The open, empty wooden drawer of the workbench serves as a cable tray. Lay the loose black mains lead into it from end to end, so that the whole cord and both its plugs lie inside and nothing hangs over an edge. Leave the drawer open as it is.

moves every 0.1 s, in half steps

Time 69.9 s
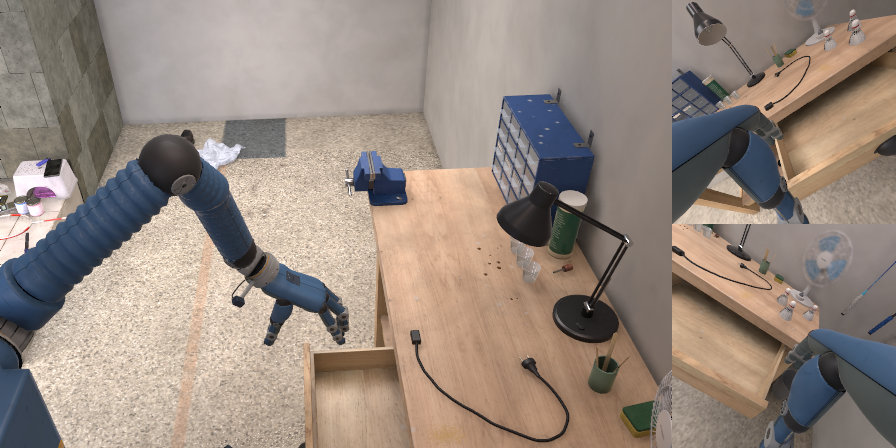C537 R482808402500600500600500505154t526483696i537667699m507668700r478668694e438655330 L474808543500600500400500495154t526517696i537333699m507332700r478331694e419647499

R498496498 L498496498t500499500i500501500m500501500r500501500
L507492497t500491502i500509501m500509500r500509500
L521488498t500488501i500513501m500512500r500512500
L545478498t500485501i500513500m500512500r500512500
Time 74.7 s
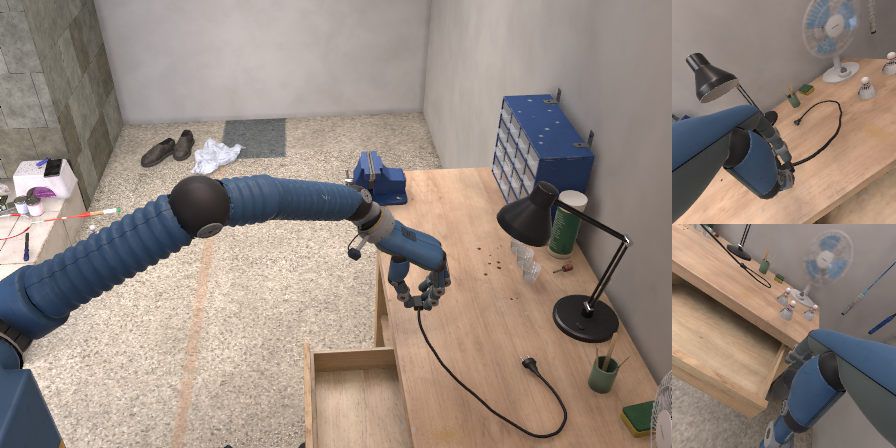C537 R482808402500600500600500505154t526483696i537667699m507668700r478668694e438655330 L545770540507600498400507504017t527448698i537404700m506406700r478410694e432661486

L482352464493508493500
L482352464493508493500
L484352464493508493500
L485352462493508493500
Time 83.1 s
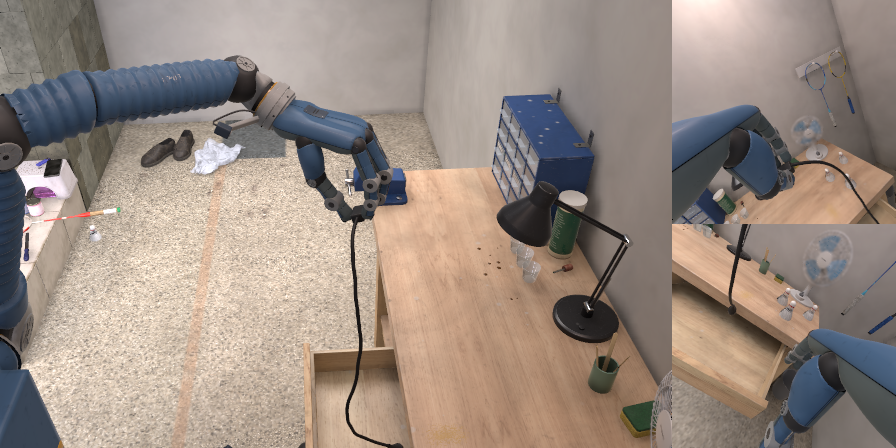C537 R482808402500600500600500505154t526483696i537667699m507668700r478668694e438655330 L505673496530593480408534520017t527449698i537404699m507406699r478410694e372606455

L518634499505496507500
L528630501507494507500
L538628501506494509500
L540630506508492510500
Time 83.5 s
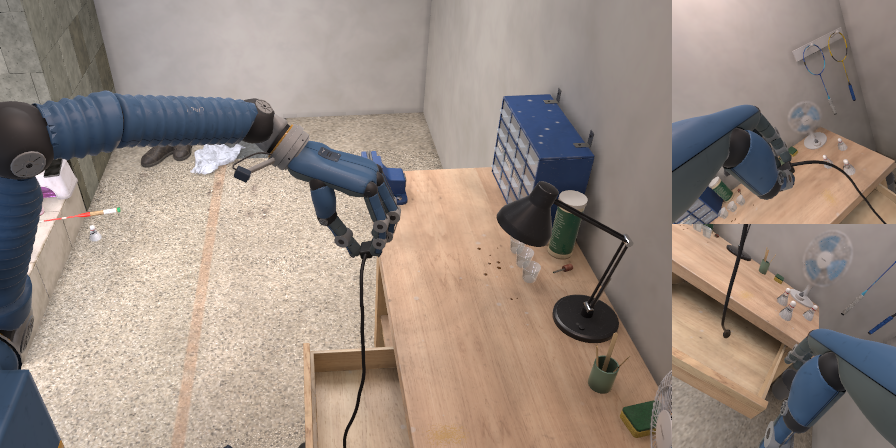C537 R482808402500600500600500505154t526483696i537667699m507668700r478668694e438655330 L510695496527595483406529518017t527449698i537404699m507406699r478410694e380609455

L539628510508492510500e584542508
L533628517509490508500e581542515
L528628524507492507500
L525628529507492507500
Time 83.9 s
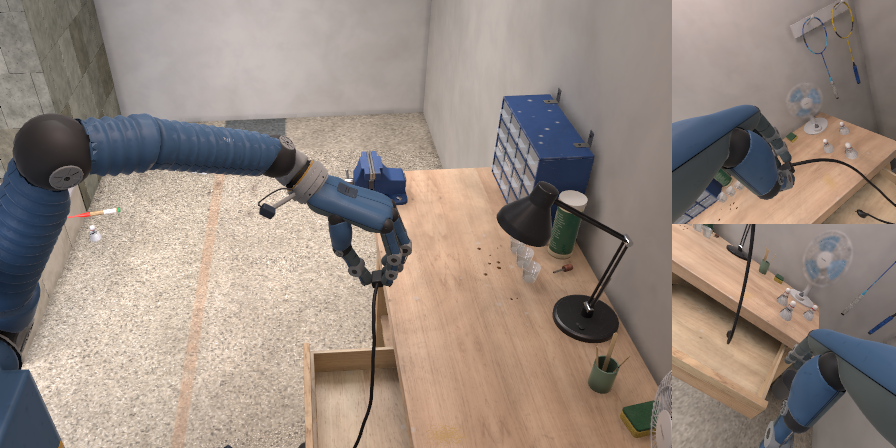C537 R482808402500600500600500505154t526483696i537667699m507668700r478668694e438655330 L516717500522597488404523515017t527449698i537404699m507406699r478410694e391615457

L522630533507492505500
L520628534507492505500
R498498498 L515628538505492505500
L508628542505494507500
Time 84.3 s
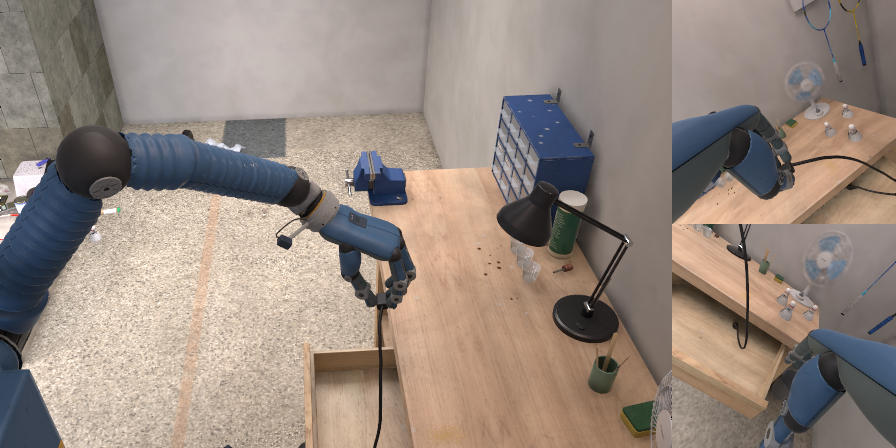C537 R482808402500600500600500505154t526483696i537667699m507668700r478668694e438655330 L519737505518598492403519512017t527449698i537404699m507406699r478410694e403622462

L502626545505496507500
L497626548507496507500
L493626548507496507500e567568552
L491626547507496507500
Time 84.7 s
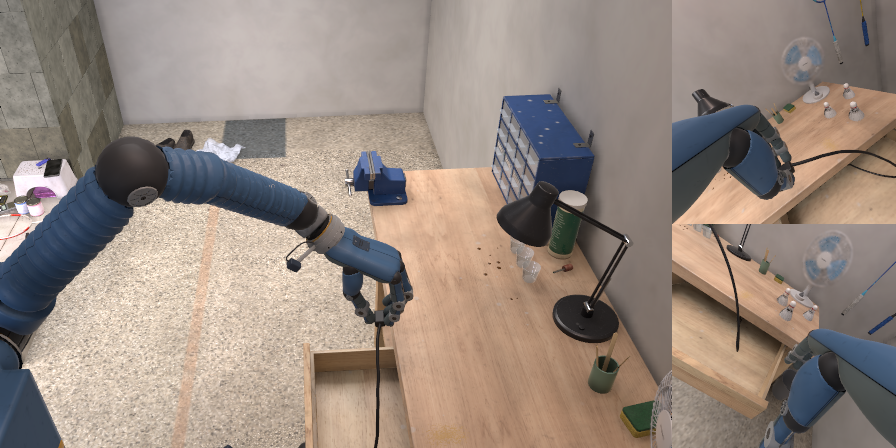C537 R482808402500600500600500505154t526483696i537667699m507668700r478668694e438655330 L519758513513599494402514510017t527449698i537404699m507406699r478410694e413631469

L487626546505498507500
L481626545505498507500
L475626544505498507500
L470624541505498507500
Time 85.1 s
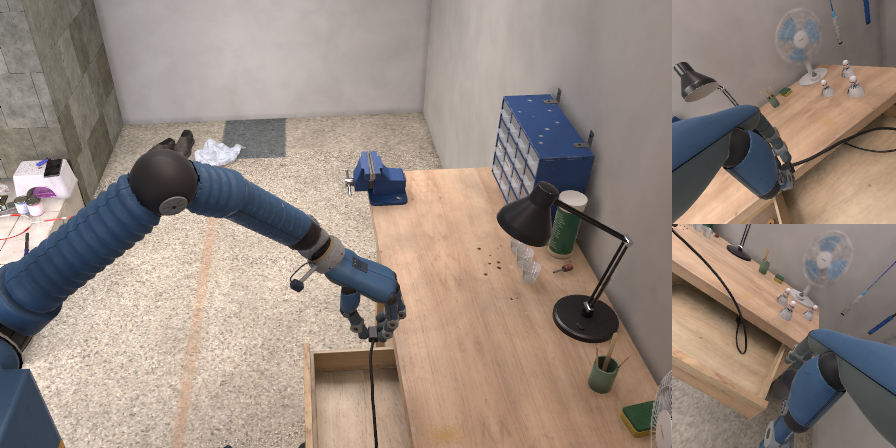C537 R482808402500600500600500505154t526483696i537667699m507668700r478668694e438655330 L516783522507600497401508510017t527449698i537405699m507406699r478410694e421642477

L466624538505498507500
L462624538505500507500
L461626535505500507500
L463628532
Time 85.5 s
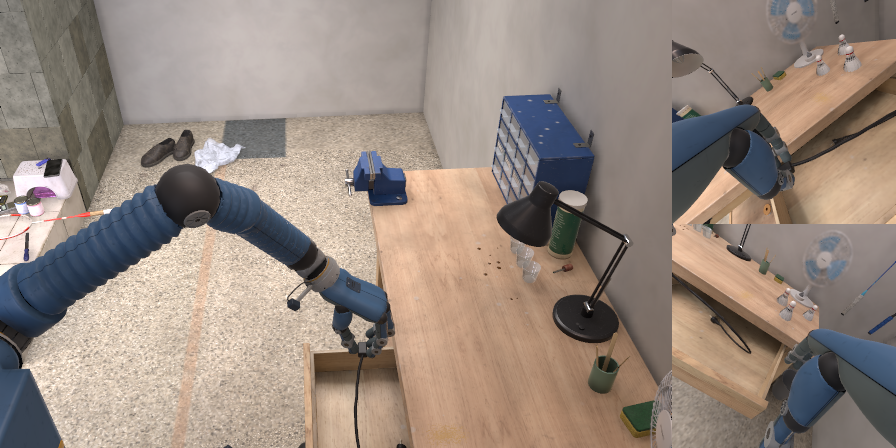C537 R482808402500600500600500505154t526483696i537667699m507668700r478668694e438655330 L510804529503600499401503510017t526449698i537405699m507406699r478410694e428654484

L467630524503498505500
L472630519
L475632512
L482630509502500500500
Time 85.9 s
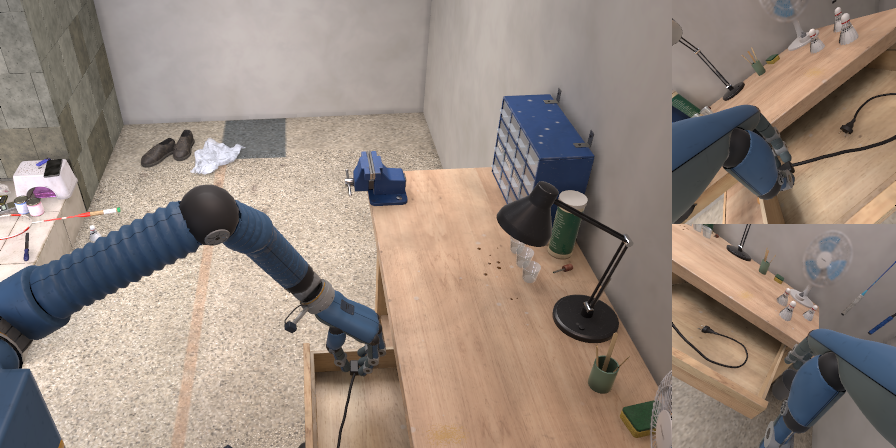C537 R482808402500600500600500505154t526483696i537667699m507668700r478668694e438655330 L505826532500600499400500509017t526449698i537405699m507406699r478410694e434669490

L487624504502500500500
L492608500
L496586499
L498562498
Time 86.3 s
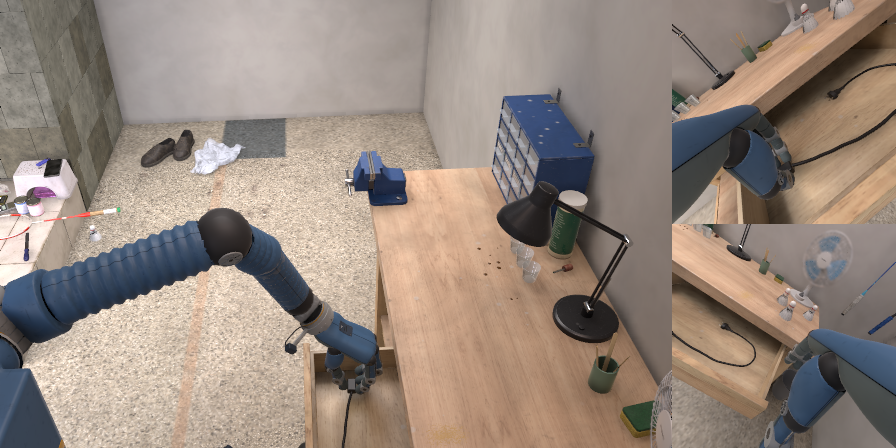C537 R482808402500600500600500505154t526483696i537667699m507668700r478668694e438655330 L504843533499600500400499510017t527449698i537405699m507406699r478410694e439684494

L499544496
L498524498
hold
hold
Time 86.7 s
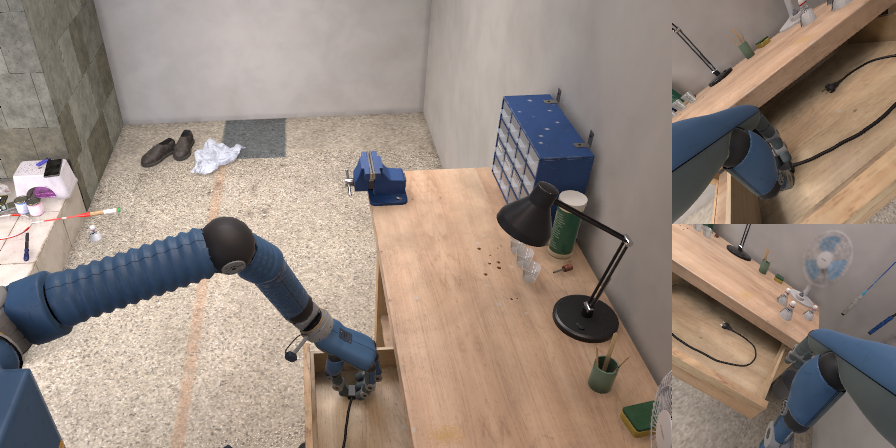C537 R482808402500600500600500505154t526483696i537667699m507668700r478668694e438655330 L504849533500600500400500510017t526449698i537405699m507406699r478410694e440690495

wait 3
L498496498
L500496498
hold
hold
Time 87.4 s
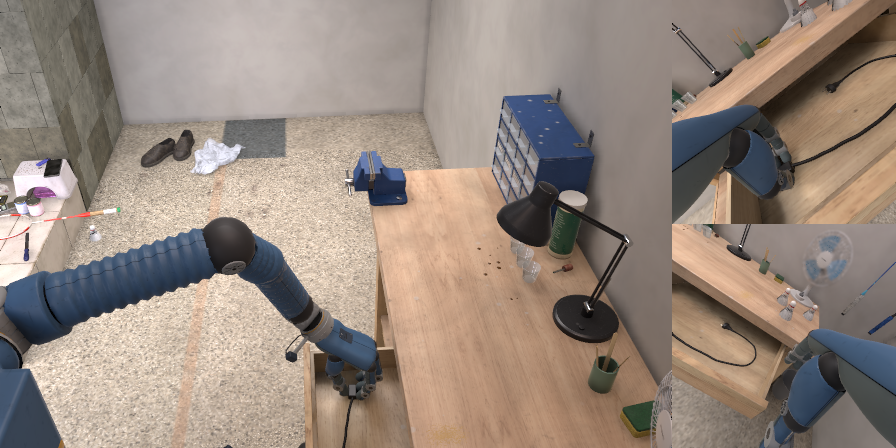C537 R482808402500600500600500505154t526483696i537667699m507668700r478668694e438655330 L505849533500600500400500510017t526449698i537405699m507406699r478410694e440690495

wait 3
L498494500t503477493i499515495m501509496
L498490500t501492499i500505499m500503499e503512496
L498478498t500501500i500499500m500499500r500499500
L498462498t500502500i500498500m500498500r500497500
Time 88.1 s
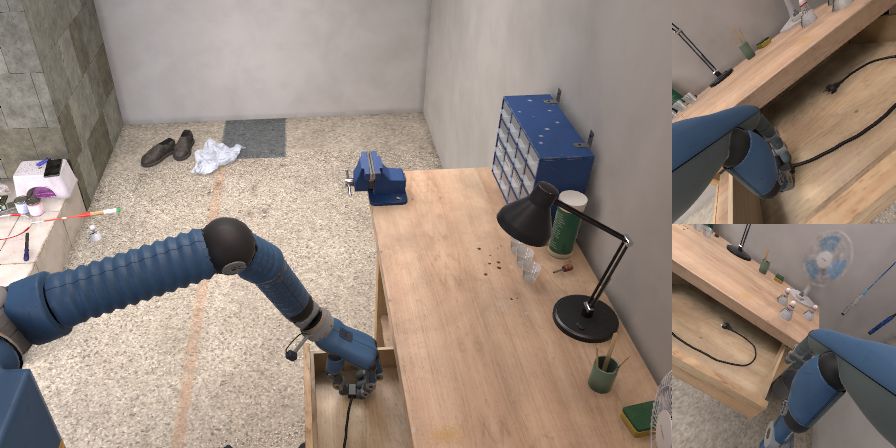C537 R482808402500600500600500505154t526483696i537667699m507668700r478668694e438655330 L505848533500600500400500510021t526451698i537404700m507405699r478410694e440690494

L497438495t500502500i500496500m500497500r500496500
L496414497t501503500i500496500m500496500r500495500
L497392495t501510499i500488500m500486499r500483500
L496374497t501512499r500483500
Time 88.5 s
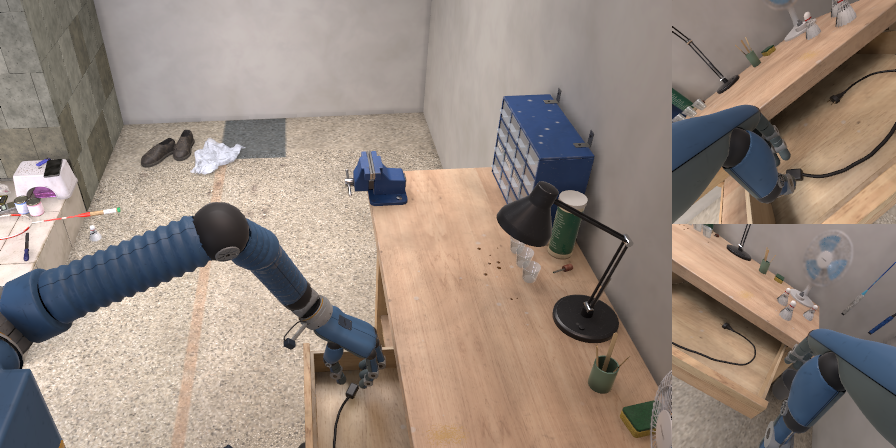C537 R482808402500600500600500505154t526483696i537667699m507668700r478668694e438655330 L505837533501600501400501509033t527456698i537397699m507398699r478401694e438680492

L493362497t500507499i500492500m500490500
L482358497t500501500m500497501
L464364495t500498500
L448372494m500501500r500499500e458408476
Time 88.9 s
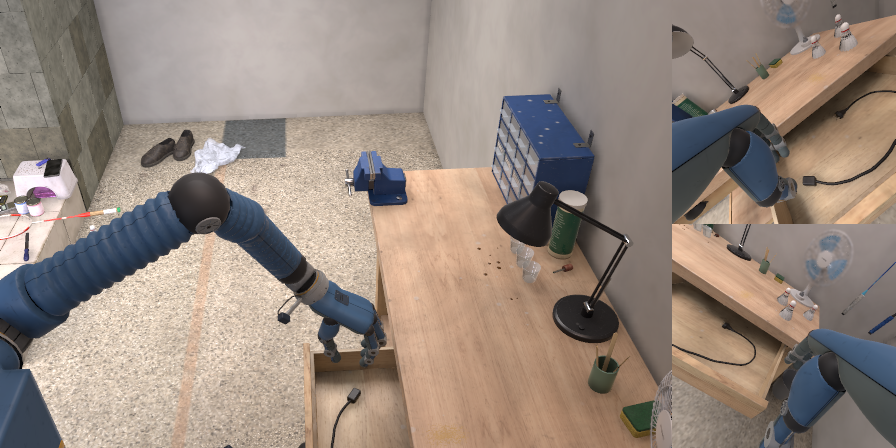C537 R482808402500600500600500505154t526483696i537667699m507668700r478668694e438655330 L502813533501600501400501509047t527462697i537389699m507388700r478389694e431661489

L434390493
L432408493
L440432495
L454452495
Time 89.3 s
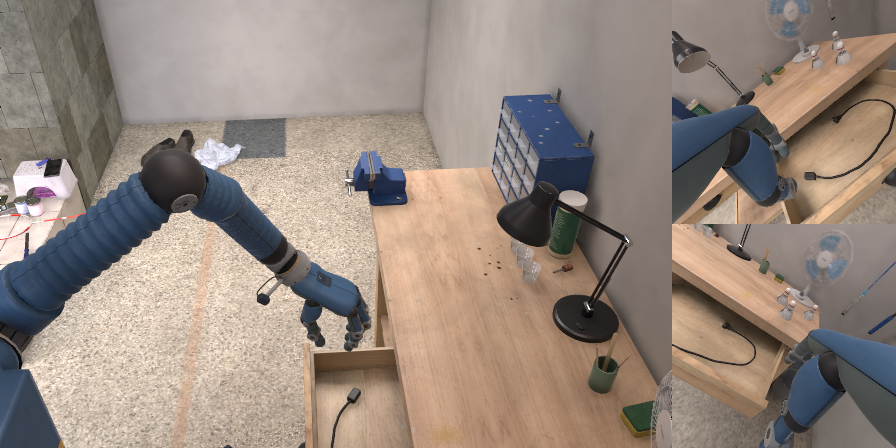C537 R482808402500600500600500505154t526483696i537667699m507668700r478668694e438655330 L492798532501600501400501509047t527462697i537389699m507389699r478388694e423647486

L472472497
hold
hold
hold
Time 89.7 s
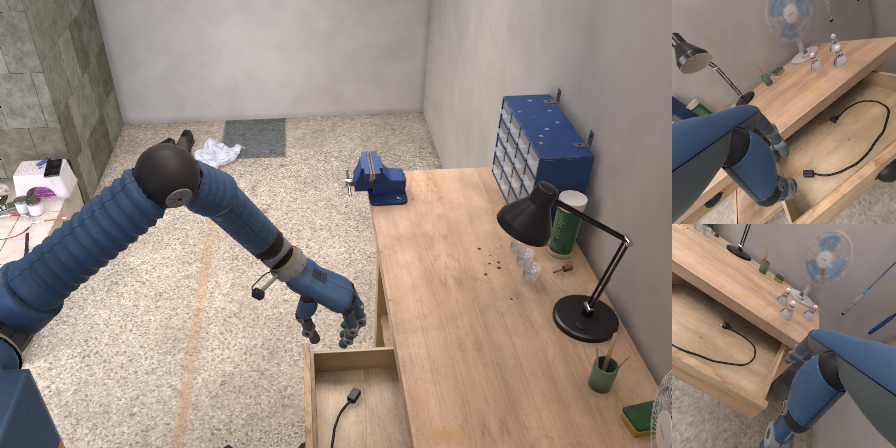C537 R482808402500600500600500505154t526483696i537667699m507668700r478668694e438655330 L490796532500600500400500509046t527462697i537389699m507389699r478388694e421644485

hold
hold
hold
hold
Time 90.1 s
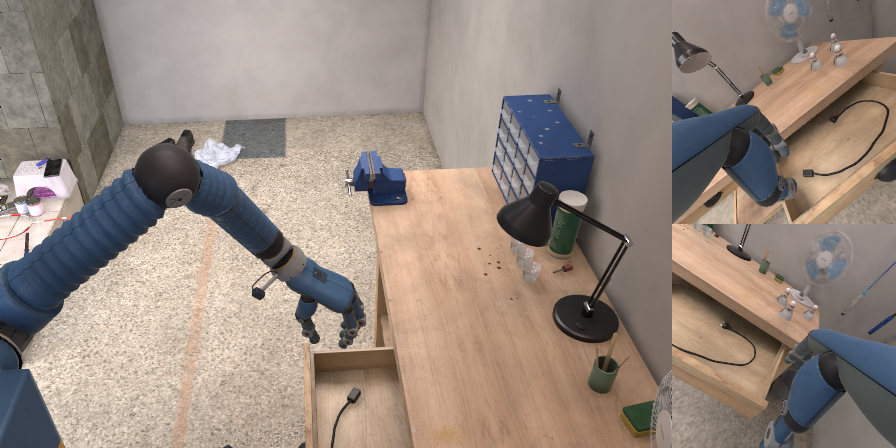C537 R482808402500600500600500505154t526483696i537667699m507668700r478668694e438655330 L490796532500600500400500509046t527462697i537389699m507389699r478388694e421644485

hold
hold
hold
hold
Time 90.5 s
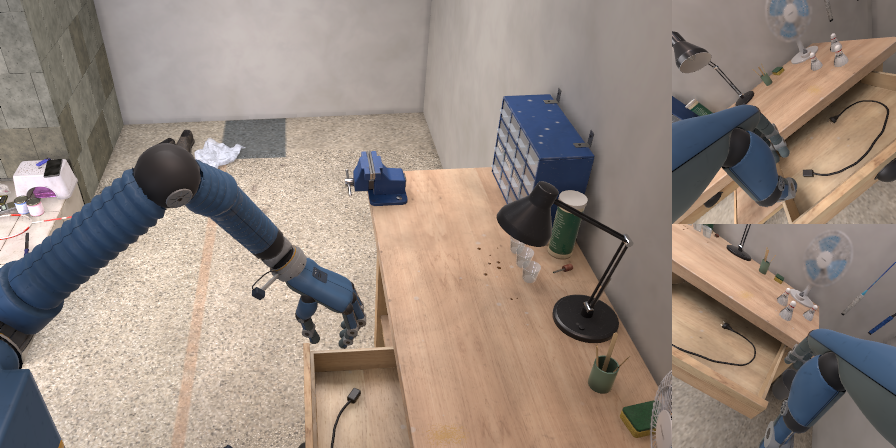C537 R482808402500600500600500505154t526483696i537667699m507668700r478668694e438655330 L490796532500600500400500509046t527462697i537389699m507389699r478388694e421644485

done
